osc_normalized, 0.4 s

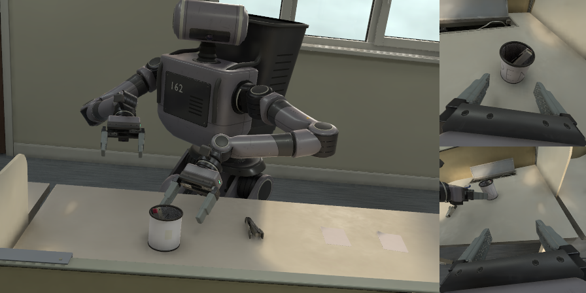R 486 103 106, 55 69 -47, 77 -63 -1, 94. L 536 416 61, 79 20 -58, 23 -97 -1, 94. Camera 1315 1185 612, -72 -62 -33, -68 73 10

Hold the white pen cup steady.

[0.000, 0.000, 0.000, 0.000, 0.000, 0.000, -1.00, -0.242, -0.056, 0.220, 0.000, 0.000, 0.000, -1.00]
